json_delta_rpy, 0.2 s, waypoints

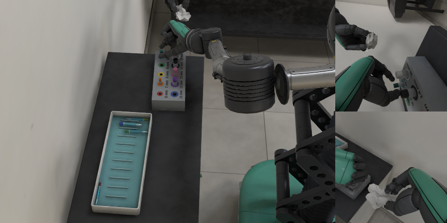R 506 -243 119, -9 36 -93, 97 26 1, 8, tips 11 29 125, 25 53 126, 6 52 128, -10 43 56, -22 42 51. L 534 -116 69, 74 -1 -68, -10 99 -12, 11, tips 17 -27 125, 17 -63 126, 6 -44 67, -10 -43 59, -22 -40 52. Base. Camera 385 897 960, 9 -65 -75, -99 -13 0

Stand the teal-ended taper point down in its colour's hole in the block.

{"right": {"position": {"x": -0.1, "y": 0.0, "z": 0.0}, "grip": 0.00, "thumb": {"thumb_x": 4.8, "thumb_y": 19.7, "thumb_z": -5.2}, "index": {"index_x": -2.6, "index_y": -8.2, "index_z": -3.0}, "middle": {"middle_x": -1.2, "middle_y": -11.0, "middle_z": -5.9}, "ring": {"ring_x": -0.1, "ring_y": 0.2, "ring_z": -0.7}, "little": {"little_x": 0.3, "little_y": 0.0, "little_z": -0.1}}, "left": {"position": {"x": 0.2, "y": 0.0, "z": 0.3}, "grip": 0.10, "thumb": {"thumb_x": -1.6, "thumb_y": -1.2, "thumb_z": 0.0}, "index": {"index_x": -1.1, "index_y": -1.5, "index_z": -0.2}, "middle": {"middle_x": 0.0, "middle_y": 0.0, "middle_z": 1.9}, "ring": {"ring_x": 0.0, "ring_y": 2.0, "ring_z": 5.0}, "little": {"little_x": 1.0, "little_y": 1.0, "little_z": 6.0}}, "base": {"forward": 0.1, "left": 0.0, "turn_left": 0.0}}
